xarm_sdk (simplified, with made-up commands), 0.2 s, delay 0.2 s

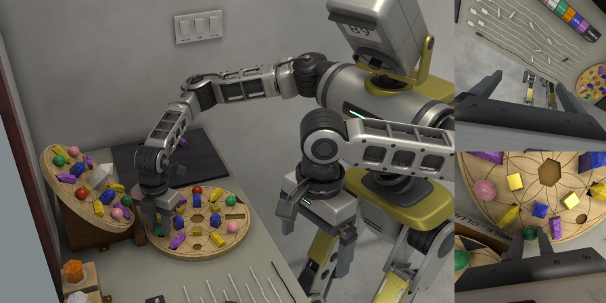R 494 -279 838, -1 0 -100, -42 91 0, 27. L 470 210 1130, 0 0 -100, 0 -100 0, 110. Base. Camera 931 624 1728, -49 -67 -56, -80 60 -3
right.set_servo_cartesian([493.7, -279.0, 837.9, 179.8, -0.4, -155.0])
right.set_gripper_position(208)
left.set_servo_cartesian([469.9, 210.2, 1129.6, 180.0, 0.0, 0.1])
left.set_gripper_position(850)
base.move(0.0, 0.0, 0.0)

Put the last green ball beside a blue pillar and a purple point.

right.set_servo_cartesian([493.1, -278.5, 831.8, 179.8, -0.4, -155.0])
right.set_gripper_position(324)
